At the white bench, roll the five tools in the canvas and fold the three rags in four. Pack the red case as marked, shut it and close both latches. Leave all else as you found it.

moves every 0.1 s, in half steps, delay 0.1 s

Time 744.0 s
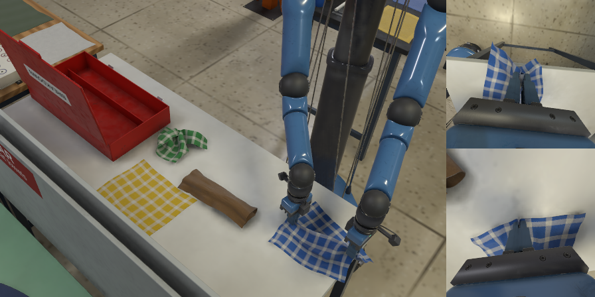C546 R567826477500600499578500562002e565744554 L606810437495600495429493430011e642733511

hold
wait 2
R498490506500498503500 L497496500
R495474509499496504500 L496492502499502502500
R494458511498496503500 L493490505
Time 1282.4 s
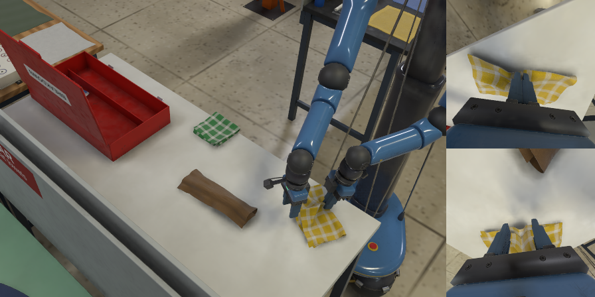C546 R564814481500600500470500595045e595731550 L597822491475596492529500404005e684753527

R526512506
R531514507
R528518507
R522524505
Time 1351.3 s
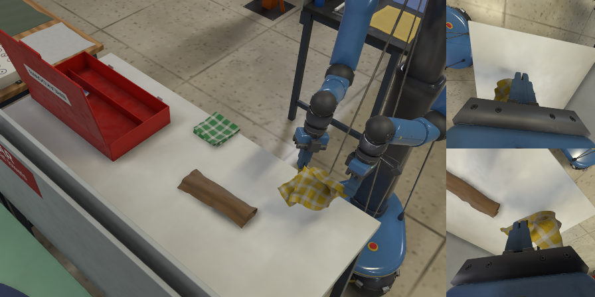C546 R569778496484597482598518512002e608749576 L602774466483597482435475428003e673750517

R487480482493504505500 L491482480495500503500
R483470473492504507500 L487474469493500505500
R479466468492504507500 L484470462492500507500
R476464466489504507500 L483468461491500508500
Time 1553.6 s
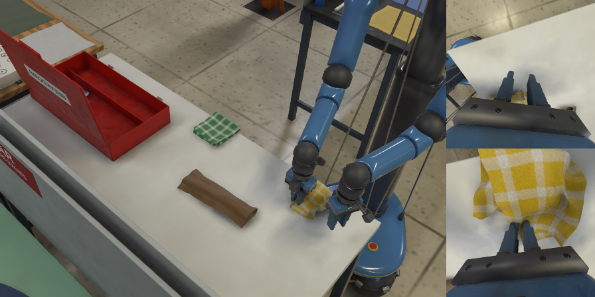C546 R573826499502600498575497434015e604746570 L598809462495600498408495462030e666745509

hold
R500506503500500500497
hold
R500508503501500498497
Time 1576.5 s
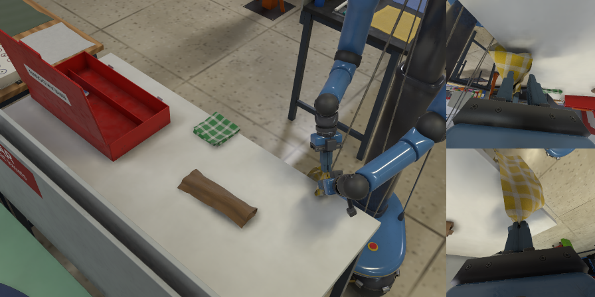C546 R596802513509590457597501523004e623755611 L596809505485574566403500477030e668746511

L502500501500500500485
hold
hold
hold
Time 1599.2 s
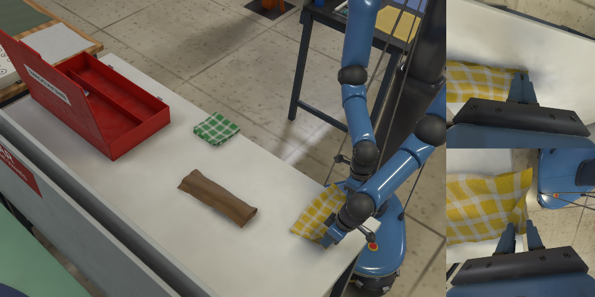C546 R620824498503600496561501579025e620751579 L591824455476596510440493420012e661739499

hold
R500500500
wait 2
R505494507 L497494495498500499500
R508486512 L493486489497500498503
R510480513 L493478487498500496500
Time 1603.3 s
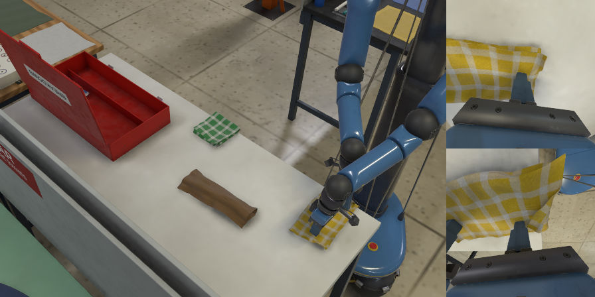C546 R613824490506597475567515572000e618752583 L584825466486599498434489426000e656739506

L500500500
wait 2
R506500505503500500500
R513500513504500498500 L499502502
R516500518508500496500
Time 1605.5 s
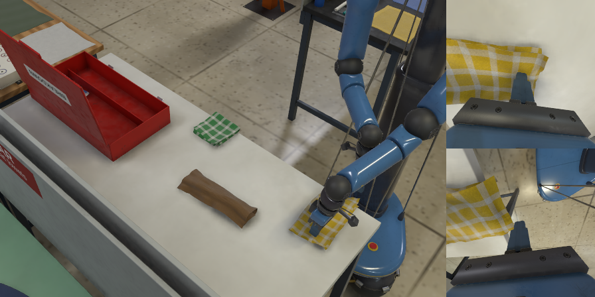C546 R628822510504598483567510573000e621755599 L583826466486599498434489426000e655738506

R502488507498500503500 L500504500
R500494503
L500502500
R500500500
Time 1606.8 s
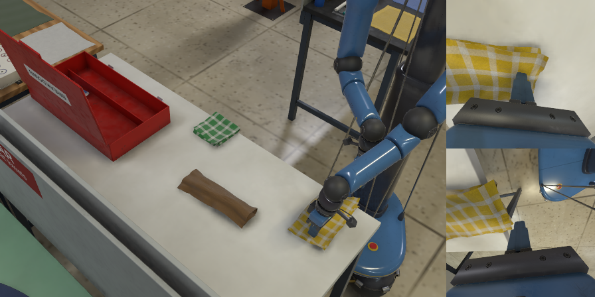C546 R629819511501598480567514573000e621755602 L582826465486599498432489427000e653737504

L489502494500504500500
L491502495500504500500
L491502495
L489502494500502500500
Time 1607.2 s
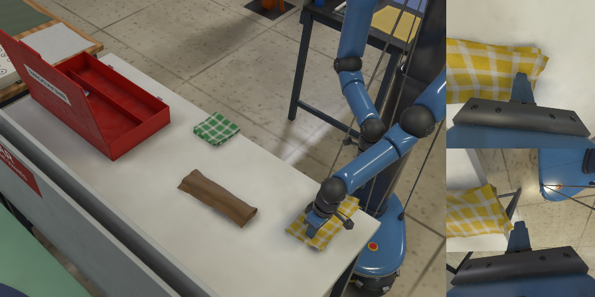C546 R629819511501598480567514573000e621755602 L580826464486599499431489429000e649733502

L489502494500504500500
L494502498
hold
hold
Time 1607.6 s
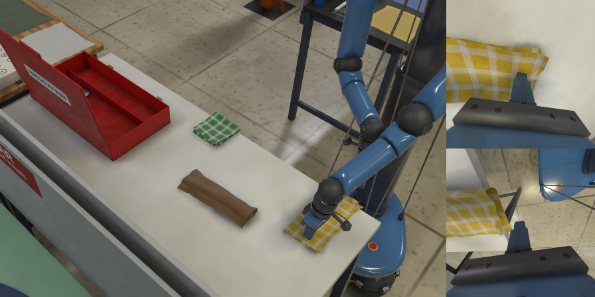C546 R629819511501598481567514573000e621755602 L578826463486599499429490430000e646729500

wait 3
R494498508492500504510 L502488501499500502500
R488496516485500506500 L506474502496498502500
R483496525480498509500 L512460504494498501500
R480494528476496511515 L516452505493498502510
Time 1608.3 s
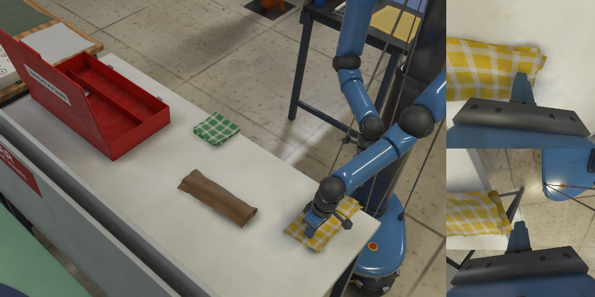C546 R628819513499597475567519572000e620755607 L579824463486599498430488430000e650734503

R480496522480498509500 L528462510492498507508
R483498512484498508505 L542474515491498511510
R483500505485498509500 L547482515490498512500
R483500505485498509505 L548484513490498512505
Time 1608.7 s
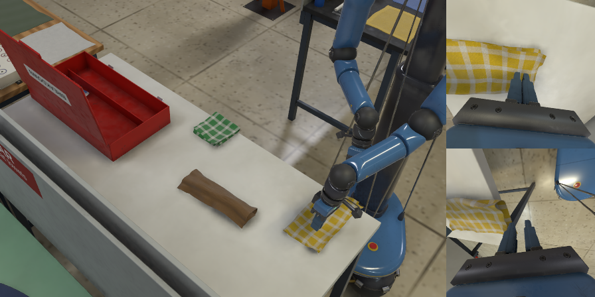C546 R623818517493592461563534569020e619754619 L585815465481598491432481430010e663744511

R484500508487498507500 L546482513492498514500
R483500509487498507505 L544480515490498512514
R483500509487500507500 L546480516490500512500
R484500508487500507504 L546482516490500512518
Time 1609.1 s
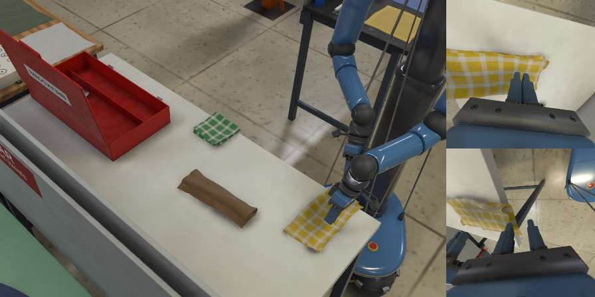C546 R620818519489586451560546566030e618753626 L595811468472595484435469431006e679752520

R483498505487498507500 L547482515490498512500
R484500508487498507504 L547484515490498512506
R486502504488498508500 L542492521487500513500
R490504503490500510504 L540498527486500514505
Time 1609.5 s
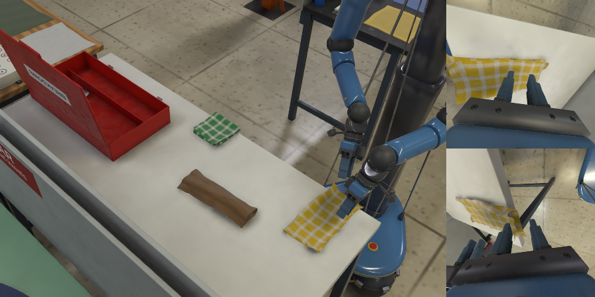C546 R616818520485580442557555561038e618751631 L606807472463590476439457433030e694755530

R492506501488500508500 L539502531485500516500
R492506501489500507504 L536504532483500515506
R493506499491500508500 L536506532483500515500
R493506499491498508504 L539506531483500515505
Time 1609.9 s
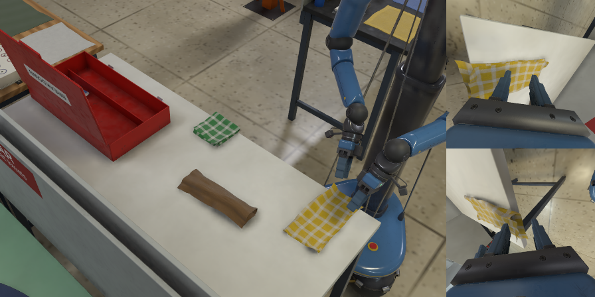C546 R614819521480574436553564557046e617751634 L614807478453582466445443439041e710754539

R493506499491498508500 L539504531483500515500
R492506501491500508504 L538502533483500515505
R493504499489500507500 L538504533483500515500
R493506499489500507500 L536506532483500515504
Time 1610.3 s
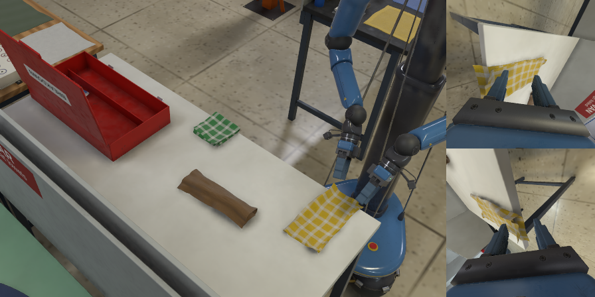C546 R612821520476568430548571552054e617750635 L623808486444571456452430447051e726750546

R493508499490500510500 L529516531483500515500
R497508498488500511504 L521528532484498513500
R498508496487500513500 L513534531487498513500
R499510494486500512500 L509538530487498513505
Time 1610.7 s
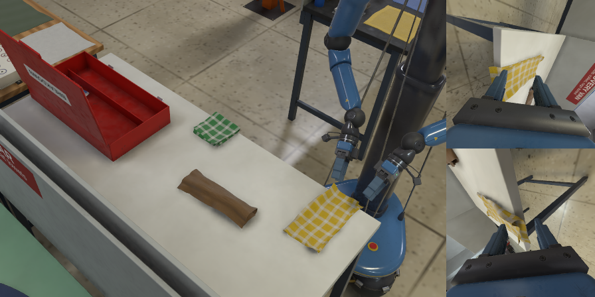C546 R611822520472560425543578546058e615751634 L629811493438558448460419457055e737747544

R498510496486500512500 L506538531486498512500
R498510496487500513500 L503536528486500512500
R497510490490500510500 L496536515491500508500
R494510485492500507503 L486536499
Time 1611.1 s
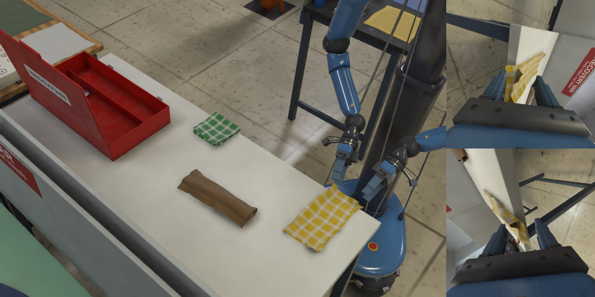C546 R611825519467549419534586538058e614751631 L631820500433547442468412466060e736747533

R493510487493500505500 L484532495
R496508489 L487524494
R498504493499500502500 L493512497
R500500497499500502503
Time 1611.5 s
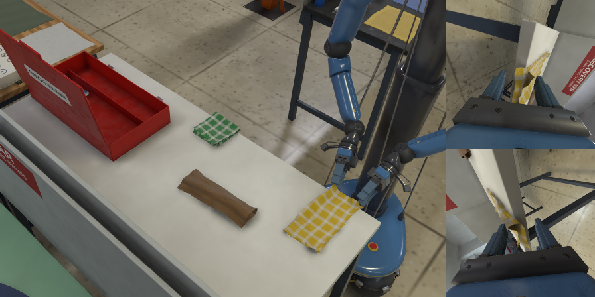C546 R610827516465543417531589533058e615753627 L628827499433545441469411467060e730750533

L502500501
R502500501
hold
hold
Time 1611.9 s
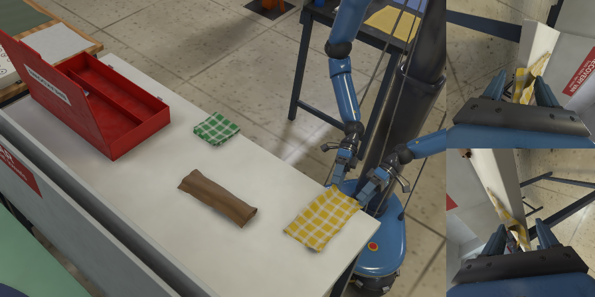C546 R610827516465543417531589533061e615753626 L628827499433545441469411467060e729750533

hold
R495500496 L497500495
R492500494 L493500492500500503500
R490502490503500500500 L490500490
R487502487 L487500487500498500503
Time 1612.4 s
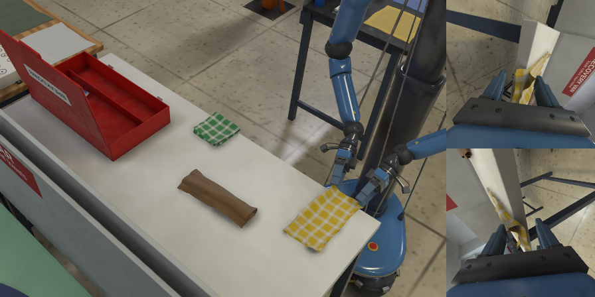C546 R609827515465543417531589533061e616753626 L627828498433545441470411467060e729750534

R487500487 L487500487
R487500487 L487500487
R489500488 L488500486
R489500488 L488498486
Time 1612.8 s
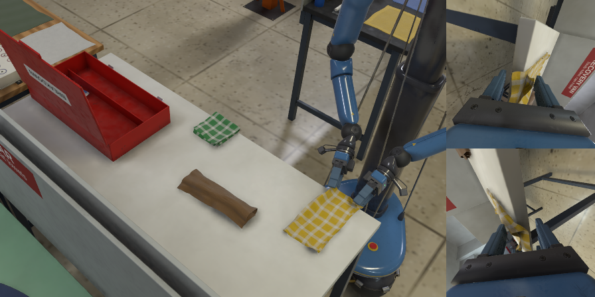C546 R606828512465544417531589534061e618753624 L624828495433545441470411466062e726751536

R492498491 L490498490
R495498493 L494498495
L498500496
R498500499
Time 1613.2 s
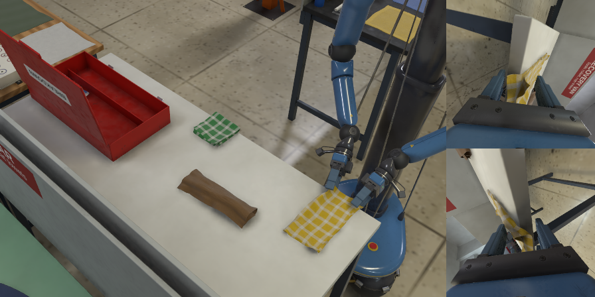C546 R604827510465544417531589534061e619754622 L622827493433545441470411466063e724752537

hold
hold
hold
R502494501500500500496 L500494503500500500494
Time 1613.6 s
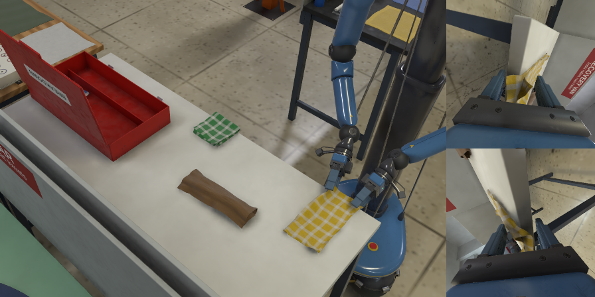C546 R604828510465544417531589534061e619754622 L622828493433545441470411466063e724752537

R503488502500500500491 L500488503500502500489
R503486502 L503486502
R505486504500500500478 L503486502500500500471
R505488504 L503488505
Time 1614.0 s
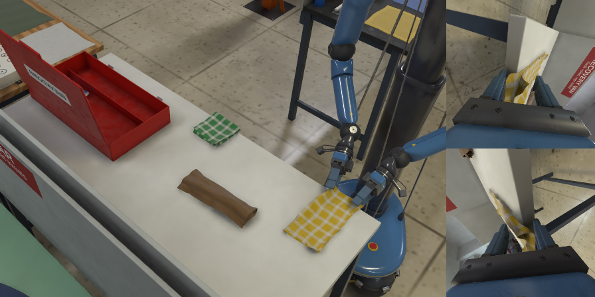C546 R604825511465544417531589534045e618753624 L623825493433545441470411467052e726751537

R506492505500500500490 L503490505500500500468
R505500507500500500490 L503498505
R505506507500500500490 L500502503
R503506502500500500490 L502506504
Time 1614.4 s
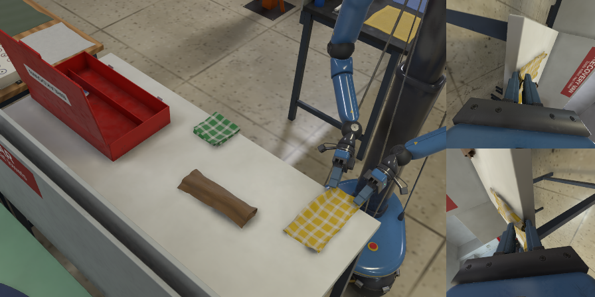C546 R606824512465544417531589534018e618753626 L624824495433545441470411466013e727751537

R502502501500500500493
hold
hold
hold
R498500499500500500494 L500498500500500500493
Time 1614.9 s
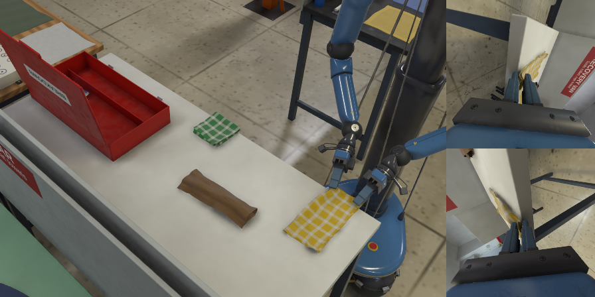C546 R606825512465544417531589534011e617753625 L624825495433545441470411466013e727751536

R498500499500500500494 L500498500500500500493
L501500498500500500493
L501500498500500500495
L500500500
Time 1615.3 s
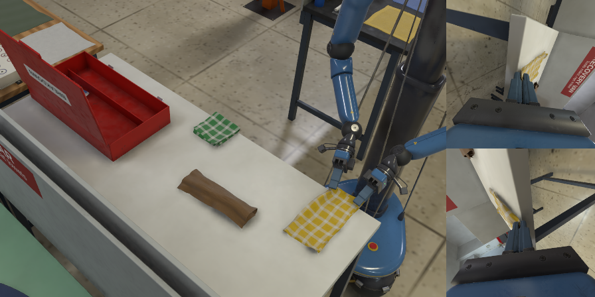C546 R606825512465544417531589534003e618753625 L624825495433545441470411466006e727751536

hold
hold
hold
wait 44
R502488501501500498500 L502490501501500498500
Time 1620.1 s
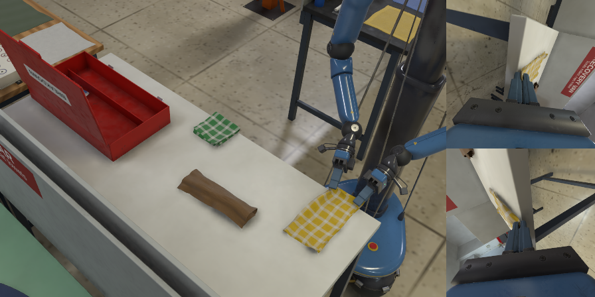C546 R606825512465544417531589534003e618753625 L624825495433545441470411466005e727751536

R503476502502500497500 L503478502504500495500
R502468504505500497500 L503468502505500494500
R502460504507500495500 L503460502507498495500
R505458504508500493500 L505458504508498493500
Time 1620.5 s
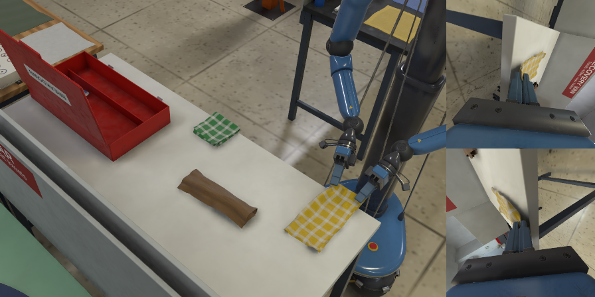C546 R606819513466547419533587537003e617752629 L624819495434549443467413464005e730750537

R505458504506500492500 L503458505506500492500
R505460507508500493500 L505460507508500493500
R505460507509500492500 L507460508509500492500
R507460508509500492500 L508460506509500492500
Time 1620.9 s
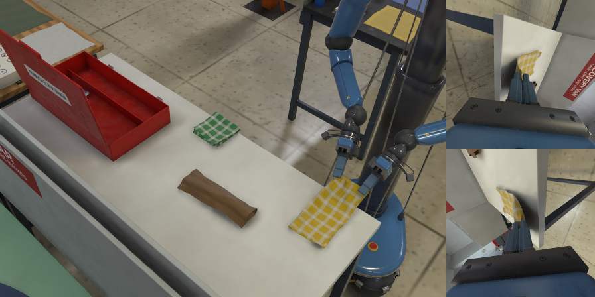C546 R607810514469554422538583542003e617751634 L626810497438556446462417458005e735748538

R507460508509500492500 L508460506509500492500
R508460506509500492500 L508460506509500492500
R505462504510500490500 L505462507510500490500
R495468496514500488500 L495468496514500486500
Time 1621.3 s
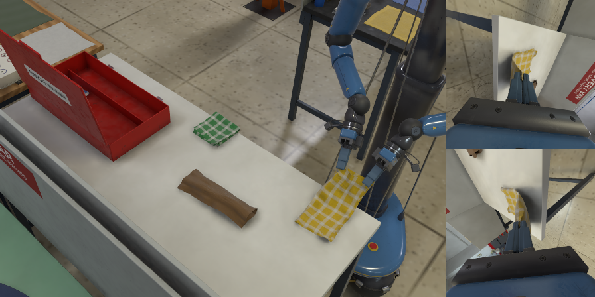C546 R609801516473561426543577548003e617750637 L627801498442564450457423452005e739746539

R486472486518500484500 L487474484518500484500
R482476481521500481500 L481476479519500482500
R482480478521500481500 L479480478521500481500
R480492474519500482500 L477490477521500481500
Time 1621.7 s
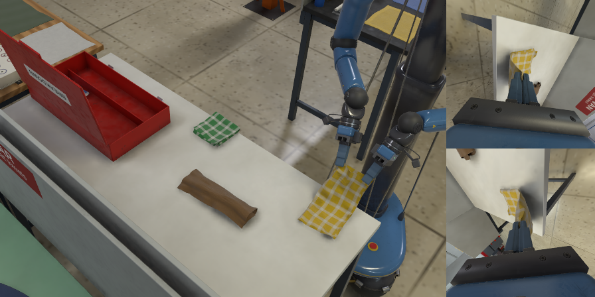C546 R606795513481574436552563557003e621751632 L624795495450577460448437443005e731749543

R476502473518500484500 L477502474519500482500
R476508473518500484500 L476510473518500484500
R476510473518500484500 L474512472517500485500
R476512473518500484500 L476510473515500484500
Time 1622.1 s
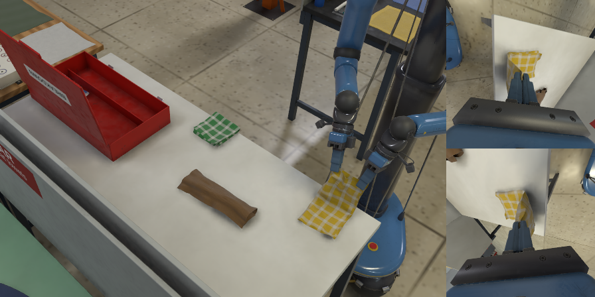C546 R601796507492584447559547565003e623754618 L619796490461588472441453435005e715754540

R476512473517500485500 L476512473517500482500
R476518476517500485500 L477518474518500484500
R477524477517500485500 L479522475517500485500
R479526478517500485500 L482526478514500486500
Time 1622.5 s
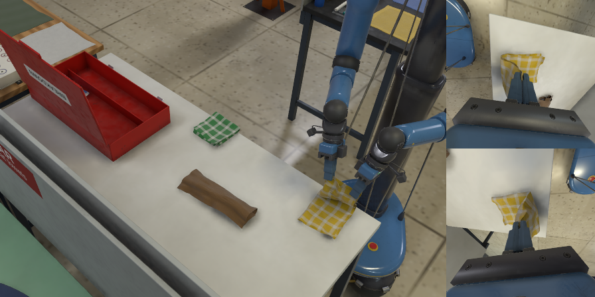C546 R596800501503591458564530571003e619755603 L614800484473595485436470429005e700755533

R481526479516500487500 L481526479514500486500
R482522481516500487500 L482524481516498487500
R484520482514500488500 L484520482514500488500
R488518486510500490500 L487518484510500490500
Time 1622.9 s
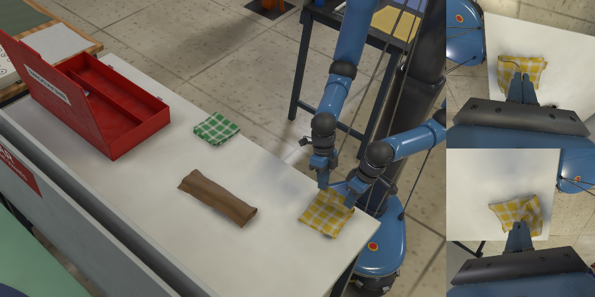C546 R591805496513594470566515573003e614753590 L609805479483598496434485427005e688754526

R490514490508500493500 L490514490508500493500
R494506495505500497500 L495506496504500495500
hold
hold
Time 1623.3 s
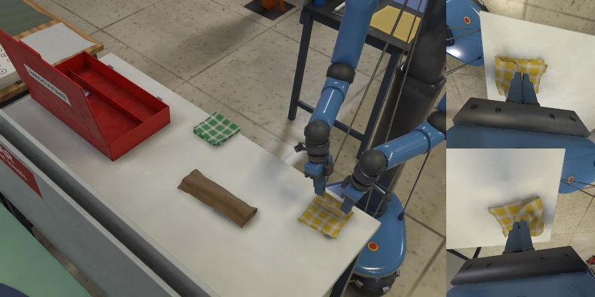C546 R589808494517595475567508574003e611752583 L608808477488599501433492426005e681752521

hold
hold
hold
R497506495502500497500 L497504495504500498500
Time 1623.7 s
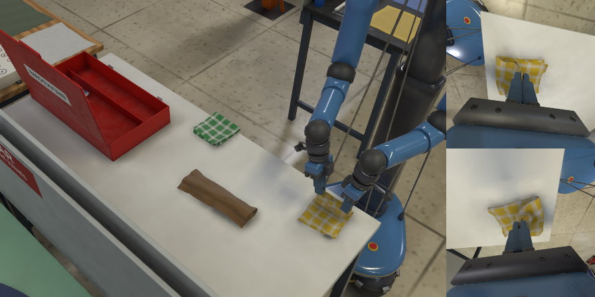C546 R590808494517595475567508574003e611752583 L608808477488599501433492426005e681752521

R492510488504502495500 L492510491507500495500
R487516484508502493500 L488516486508500493500
R484518482509500492500 L487518484508500493500
R482520481509500492500 L485520483509500492500
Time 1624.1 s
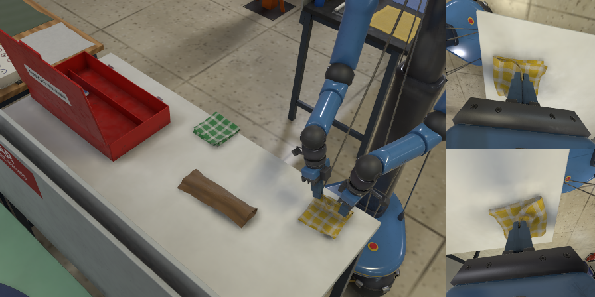C546 R588811492521595479567502574003e608750578 L606811475492599506433498426005e677751518

R482520481509500492500 L485520483509500492500
R482520481509500492500 L487518484509500492500
R483518479509500492500 L488518483509500492500
R485520480509500492500 L488520483509500492500
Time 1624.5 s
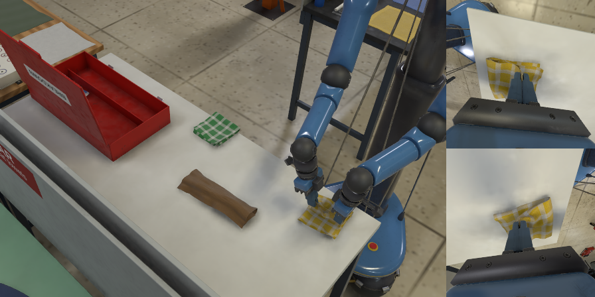C546 R583815487527595486567492574003e602745568 L603815471498599513433508426005e669747511

R485522483509500492500 L488524486508500493500
R487522484508500493500 L490522487508500493500
R488520486507500495500 L490520487507500495500
R490518487505500497500 L492516488504500495500
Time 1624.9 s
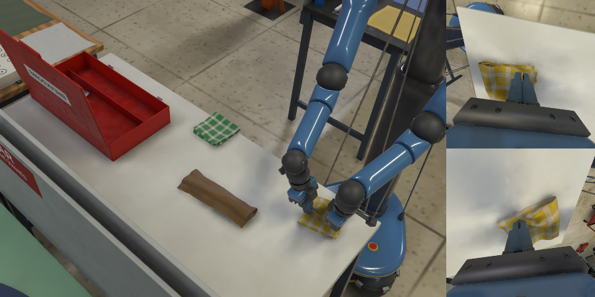C546 R580820483533594492566483573003e595735555 L600820468503598519434517427005e660740503

R493512492504500498500 L495512493504500495500
L498504496
R500502500501500498500
Re493484489
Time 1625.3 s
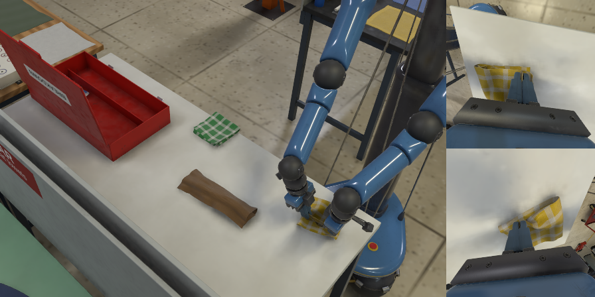C546 R579823481535594494566480573003e590725545 L599823466506597522434520428005e654735498

Re503506505
Re505508507
R500498500e502500501 L499500502
Re502500501
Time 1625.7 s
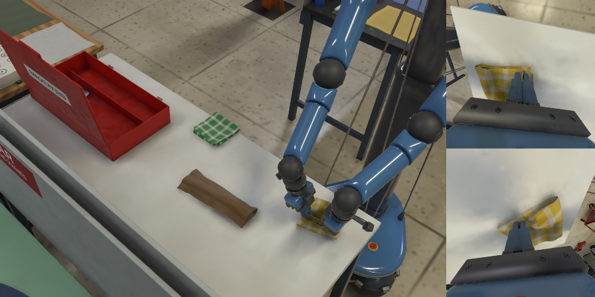C546 R579823481535594494566480573003e589723544 L599822466506597522434520427005e655735499

Re502500501
Re502500501
Re500498500
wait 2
R497502495498500503500 L500502500498500503500
R493504492495500509500 L500506500492500507500
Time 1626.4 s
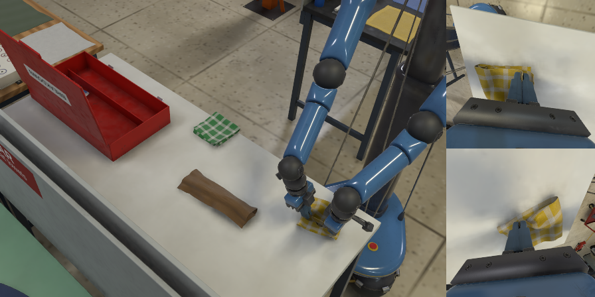C546 R579823481535594494566480573003e589723544 L599823466506597522434520428005e654735499

R493502492494500511500 L502506501491500508500
R495502496494500508500 L503504502492500507500
R497502498496500505500 L502502501495500503500
R498502499
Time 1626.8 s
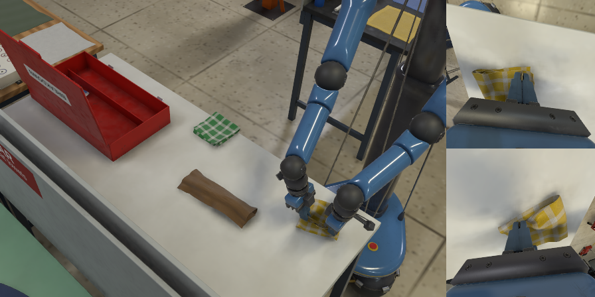C546 R578823480529595490567487573003e592728548 L599824466501599516433512427005e659740502

hold
hold
hold
hold
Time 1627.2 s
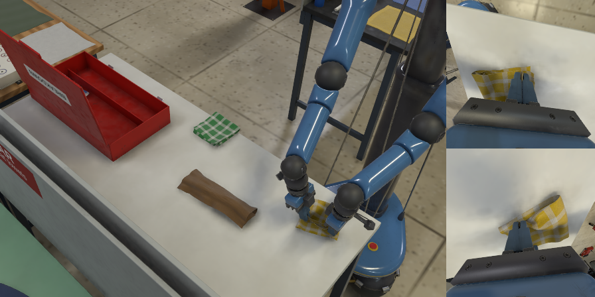C546 R577823479528595490567488573003e592729548 L599824466500599515433512426005e659740503

L502500501
hold
R500502500 L500502500
R500504500 L500504500
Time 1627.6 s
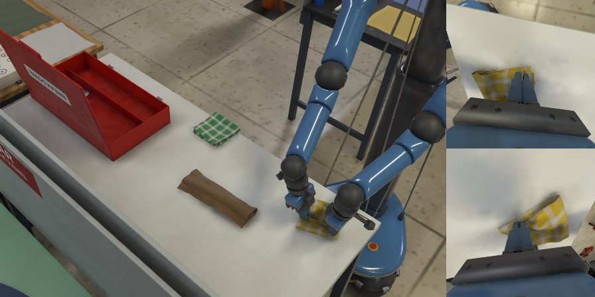C546 R578823479528595490567488573003e592729548 L599824466500599515433511426005e659740503

hold
L500502500
R502502501 L500502500
R503502502 L503502502
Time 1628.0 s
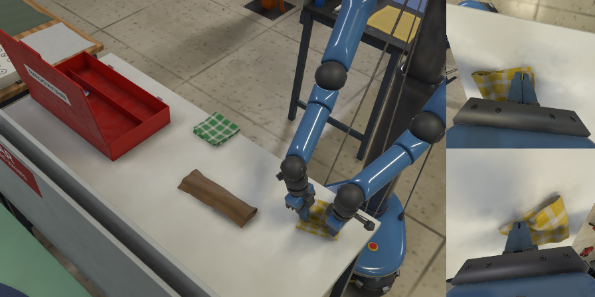C546 R578824479528595490567488573003e592728548 L599825466500599515433512426005e659740503

R508502506 L507504508
R511502512 L510504510
R512502514 L511502512
R513502516 L511502512
